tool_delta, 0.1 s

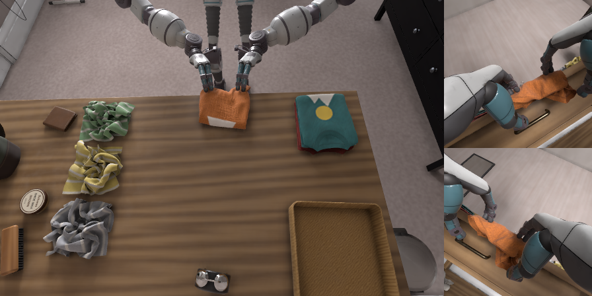R -109 878 686, 19 53 -82, 12 -85 -52, 84, tips 21 6 153, 30 110 154, 6 110 155. L 34 874 681, -23 54 -81, 13 84 53, 70, tips 22 -12 154, 29 -103 155, 5 -103 155. Base. Camera 1641, -5 91 41, 100 6 0

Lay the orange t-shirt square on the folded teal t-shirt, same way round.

R500500500500500500507t500495500i500505500m500505500 L500500501500500500495t500497500i500503499m500505500 B500500500
